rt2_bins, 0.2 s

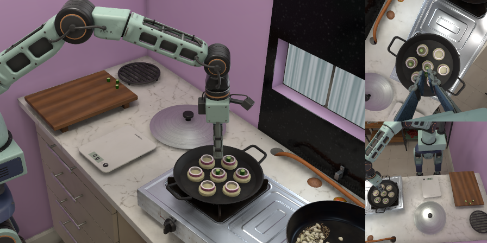R 543 -395 213, 5 -4 -100, -65 -76 -1, 12. Base. Camera -231 -1235 1101, 50 65 -57, 80 -60 2

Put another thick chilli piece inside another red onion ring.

0 127 94 125 129 129 121 233 128 128 128
